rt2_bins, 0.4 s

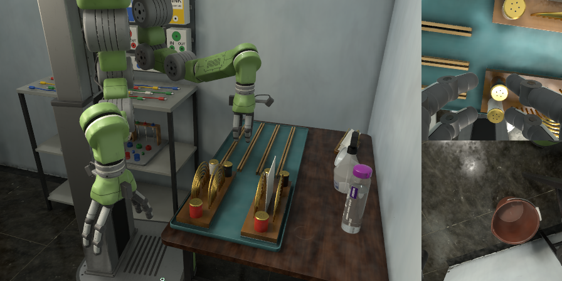R 202 -535 155, 0 0 -100, 48 88 0, 126, tips 18 -74 147, 18 74 147, -18 74 147, -18 -74 147. L 444 -65 178, 0 0 -100, -6 -100 0, 25, tips 18 20 147, 18 -21 147, -18 -21 147, -18 21 147. Base. Camera 511 -1138 698, -14 88 -45, 99 16 -1

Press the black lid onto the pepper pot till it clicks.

0 128 128 128 128 128 128 0 128 128 128 128 128 128 128 128 128 128 128 128 117 105 129 129 128 188 226 128 128 129 128 128 127 128 129 128 128 127 128 128 128 128
